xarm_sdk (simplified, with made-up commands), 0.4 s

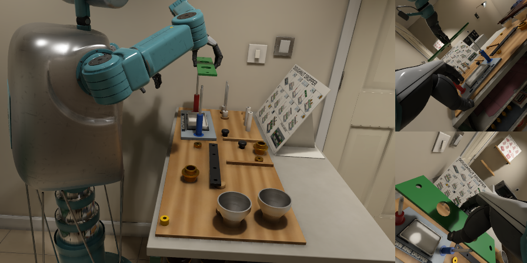R 537 83 280, 0 0 -100, 88 -48 0, 62, tips 15 9 124, 21 86 125, 4 86 125. L 389 282 142, 30 -30 -91, -64 64 -42, 54, tips 15 -12 125, 21 -81 126, 4 -82 125. Base. Camera -124 -943 532, 49 77 -41, 86 -51 7
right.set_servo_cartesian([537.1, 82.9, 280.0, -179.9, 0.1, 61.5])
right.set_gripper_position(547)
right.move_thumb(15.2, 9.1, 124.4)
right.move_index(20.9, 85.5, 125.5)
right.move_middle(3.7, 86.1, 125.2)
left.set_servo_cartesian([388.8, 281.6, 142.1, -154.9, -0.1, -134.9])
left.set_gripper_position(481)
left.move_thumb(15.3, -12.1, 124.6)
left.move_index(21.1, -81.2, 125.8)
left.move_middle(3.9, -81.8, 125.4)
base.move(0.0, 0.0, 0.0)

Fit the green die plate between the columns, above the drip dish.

right.set_servo_cartesian([534.6, 105.9, 249.1, -180.2, -0.1, 61.6])
right.set_gripper_position(415)
right.move_thumb(17.3, 43.2, 117.4)
right.move_index(21.0, 63.7, 122.6)
right.move_middle(3.9, 73.1, 123.3)
left.set_servo_cartesian([389.1, 282.0, 142.4, -154.8, -0.1, -134.9])
left.set_gripper_position(482)
left.move_thumb(15.6, -12.1, 124.6)
left.move_index(21.1, -81.4, 125.8)
left.move_middle(3.9, -81.8, 125.3)
base.move(0.0, -0.1, 0.0)
